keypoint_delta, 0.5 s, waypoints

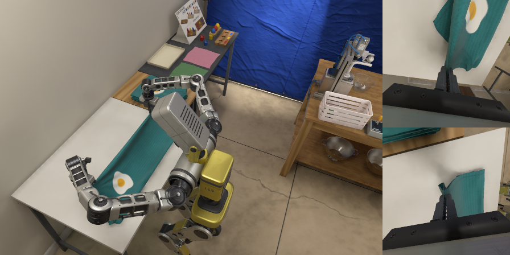R -198 1234 1279, 8 100 -4, 91 -9 -41, 4. L -450 1234 721, 9 100 -4, 91 -9 -41, 4. Base. Camera 1385, 3 73 68, 100 -4 0

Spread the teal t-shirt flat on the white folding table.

R538457483496499502504499499 L537456482496500503505499499 B500500500
